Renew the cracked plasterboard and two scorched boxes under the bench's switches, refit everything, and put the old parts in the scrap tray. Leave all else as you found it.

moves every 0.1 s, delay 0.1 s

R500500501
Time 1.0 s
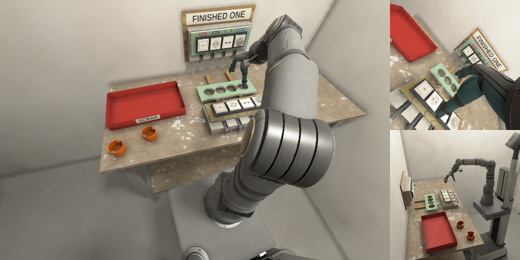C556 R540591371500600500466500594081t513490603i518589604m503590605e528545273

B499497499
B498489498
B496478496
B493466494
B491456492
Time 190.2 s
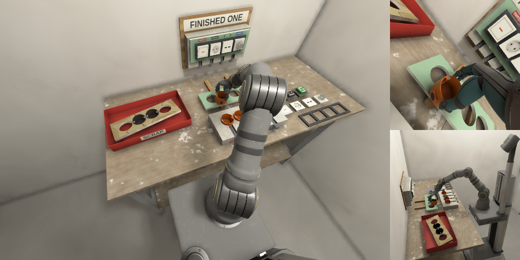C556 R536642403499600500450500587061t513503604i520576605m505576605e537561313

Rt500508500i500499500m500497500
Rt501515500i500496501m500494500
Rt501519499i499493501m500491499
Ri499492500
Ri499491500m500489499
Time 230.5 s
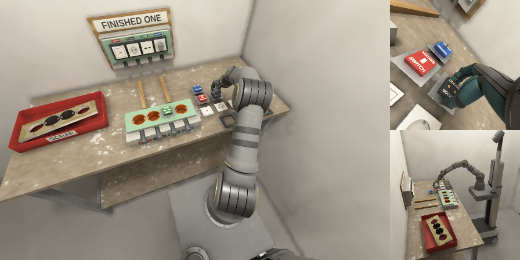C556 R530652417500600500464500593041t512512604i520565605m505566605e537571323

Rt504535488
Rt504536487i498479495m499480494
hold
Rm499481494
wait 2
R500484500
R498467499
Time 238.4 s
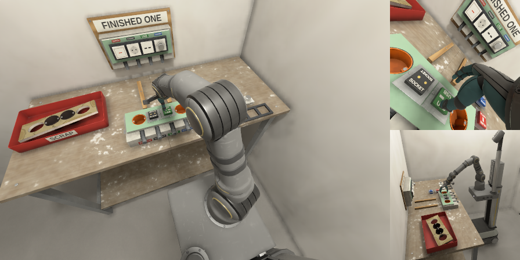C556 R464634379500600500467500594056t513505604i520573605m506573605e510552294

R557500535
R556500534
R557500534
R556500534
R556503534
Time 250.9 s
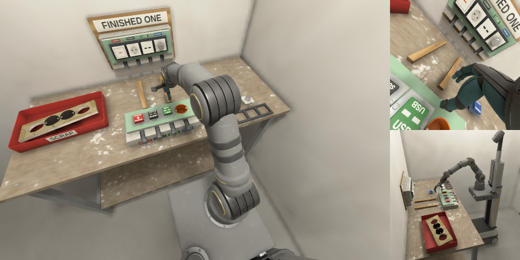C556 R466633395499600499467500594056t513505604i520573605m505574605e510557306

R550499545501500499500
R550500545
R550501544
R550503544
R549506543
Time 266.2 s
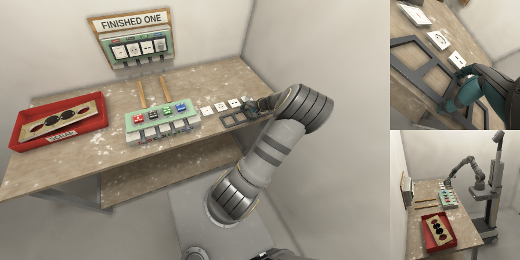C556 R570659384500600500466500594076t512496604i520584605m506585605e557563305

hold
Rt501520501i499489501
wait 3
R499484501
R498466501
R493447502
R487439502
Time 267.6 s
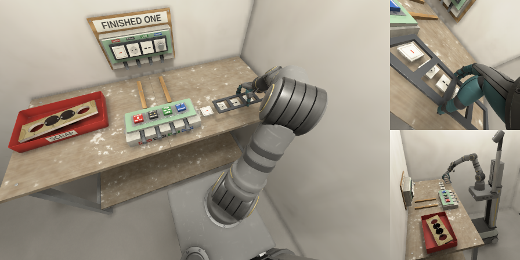C556 R556631387500600500466500594076t512496604i520584605m506584605e543553297

R432495510
R431498509
R431499507
R431500504
R431500501
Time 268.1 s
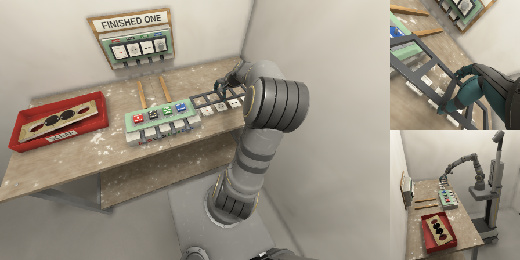C556 R528629390500600500466500594076t512496604i520584605m506584605e534550296

R431500498
R431499496
R431499492
R432499489
R433500484
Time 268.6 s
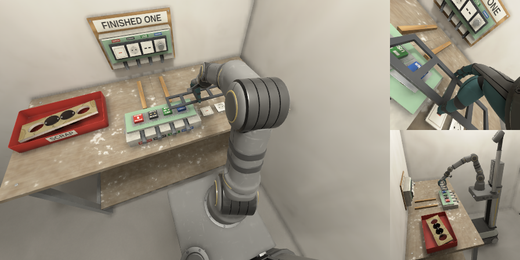C556 R499629389500600500466500594076t512496604i520584605m506584605e526550295

R434500481
R435500477
R436500475t502520502m499492501
R439500474
R445502475
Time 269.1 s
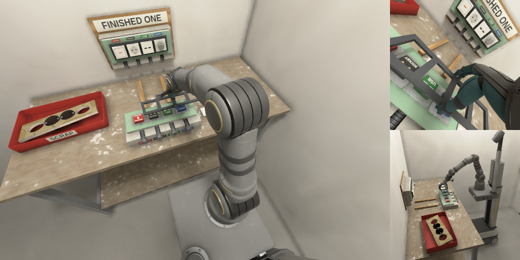C556 R471629380501600500466500594076t513495604i520584605m505584605e517550294

R459508481
R474513488
R489512495
hold
hold
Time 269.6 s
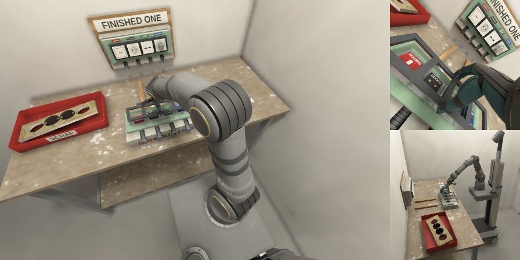C556 R457633373500600500466500594076t513495605i520584605m505584606e511551293

hold
hold
Rt500520501i500489502
hold
hold
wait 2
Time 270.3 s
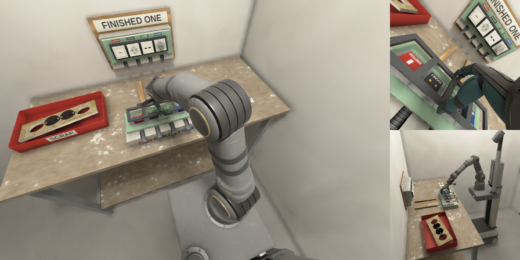C556 R457633373500600500466500594076t513496604i520584605m505584606e511551293

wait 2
R501503500501500499500
R501507500502500499500
R501513500502501499500
R500516500t499519501
R501517500
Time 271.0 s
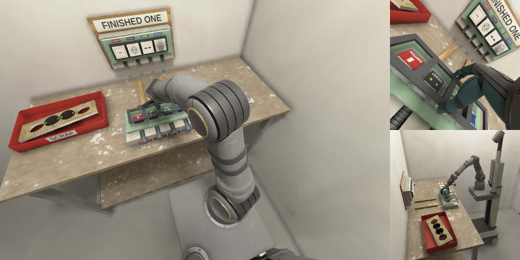C556 R457635373501600502466499594076t513496604i520584605m505584606e510551293

R500516500
R501514500
R500511500
R501507501
hold
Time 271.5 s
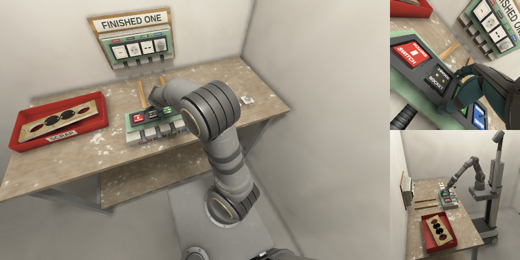C556 R457642373501600502466498594076t512496604i520584605m505584606e507553295

hold
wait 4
R500499500t502520501m500492500
R499498500500501500500
hold
R500500501
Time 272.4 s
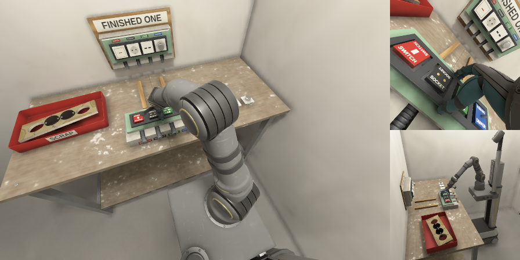C556 R457643373501600502467499594076t512496604i520584605m505584606e506553295

hold
R501502501
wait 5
Rt500510501i500494501m500496500
Rt500501500i500499500m500500501
Rt500499500i500501500m500501500
Rt500498500i500501500m500501500
Rt500498500i500502500m500502500
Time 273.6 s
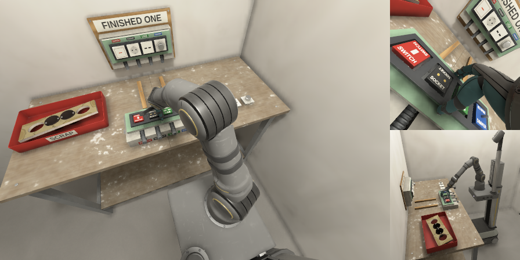C556 R457643373501600502468499595079t513495604i521585605m505586606e506553295

Rt500498500i500502500m500503500
Rt500496499i500503499
hold
Ri499501500
hold
hold
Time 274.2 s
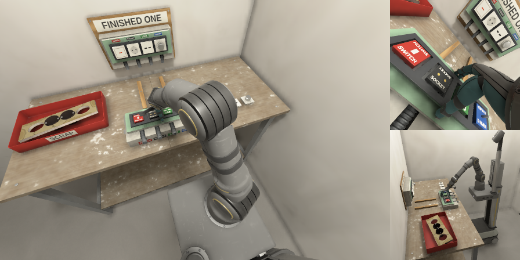C556 R457643373501600502467499595081t512489603i521590604m506589606e506553295

hold
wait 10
R502483501
R506468502
R522459506
R540465511
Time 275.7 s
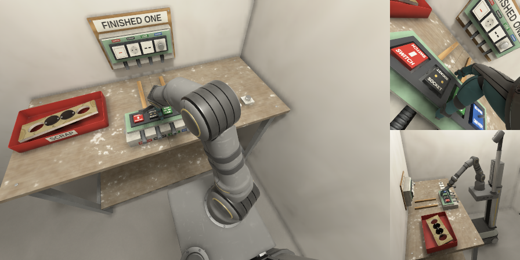C556 R457639373501600502468499595081t512489603i520589604m506589606e508552294

R555477516
R562488519
R565496520
R566499520499500500500
R567500520
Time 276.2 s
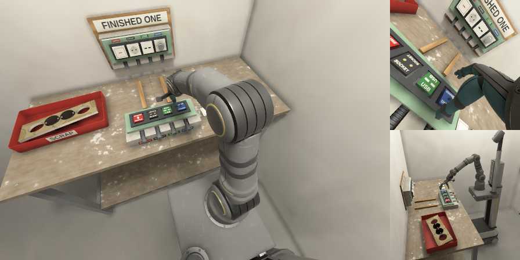C556 R478629379501600502468499595081t512489603i520589604m506589606e519549291

R567500520
R567500519
R566500519500499500500
R566500519
R566500520
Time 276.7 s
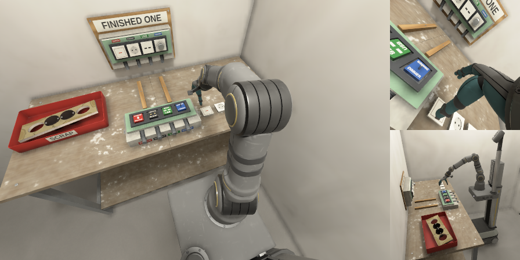C556 R506629387501600501468499595081t512489603i520589604m506589606e526549293

R567500520499500500500
R566500520
R566502519
R565506519
R562516518500500500500
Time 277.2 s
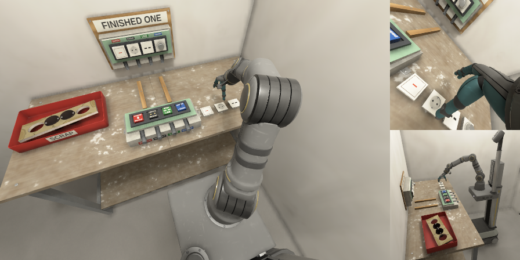C556 R533629396500600500467500594081t512489603i520589604m506589606e535552300

R557527517
R544539513
R531546509
R516544505
R507536502
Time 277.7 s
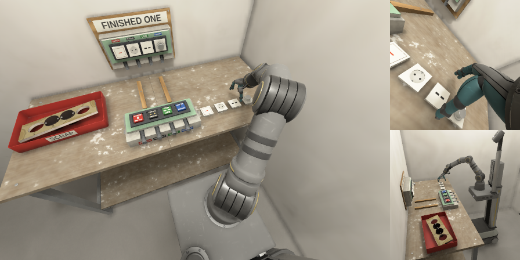C556 R555641402500600500467500594081t512489603i520589604m506589606e546561310

R502522501
R500510500
hold
hold
hold
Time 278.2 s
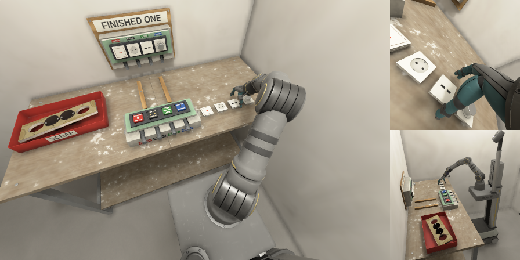C556 R557651402500600500467500594081t512489603i520589604m506589606e549565313

hold
hold
hold
hold
R499500500
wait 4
R499507502t500510502i500495501m500496500
R498514504
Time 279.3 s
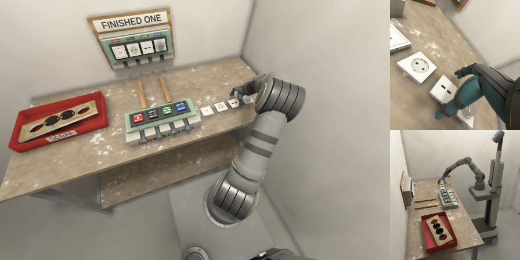C556 R557651402500600500467500594081t512489603i520589604m506589606e549565313

R497518505i500494500m500496499
R498517503i500495500m500496500
R499511501t500501500m500495500
Rt500501500m500499500
Rt500508501i500496501m500497500
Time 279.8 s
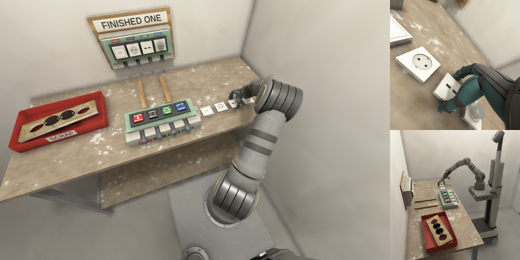C556 R556657404500600500467500594070t513499605i520580605m505582605e550568316

Rt500501500i500499500m500499500
Rt500506500i500496500m500496500
Rt500498499i500499500
Rt500502500i500496500m500495500
Rt500503500i500496500m500495500
Rm500495500
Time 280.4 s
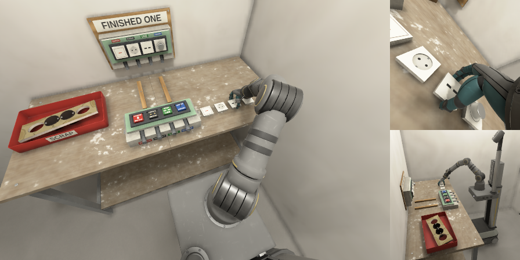C556 R556657404500600500467500594061t513503605i520576606m505577605e550568316

Ri500496500m500495500
Rt500499500i501500500m500499500
Rt501514499i500494500m500494499
Rt502529496i499487499m500487498
Rt503539491i498481498m500482496
hold
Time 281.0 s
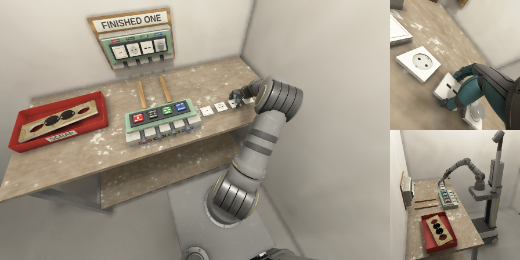C556 R556657404500600500467500594054t513507605i520573605m506573605e550568316

Rt502538490i499479497m499479495
hold
hold
hold
R500483500
R498466500
